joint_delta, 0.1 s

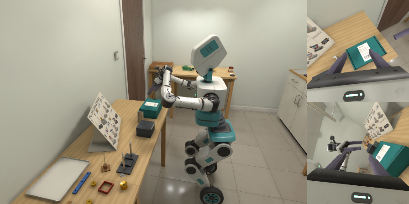R joints 38 57 -17 91 146 -75 7, 474 -203 243, 9 100 0, 31 -3 -95, 90. L joints 99 20 -64 102 74 -97 54, 508 -1 230, 52 -24 -82, -41 -91 1, 90. Torso joints 230. Base. Camera 250 1441 810, 15 -89 -42, -99 -16 -1

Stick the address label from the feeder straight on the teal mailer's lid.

done
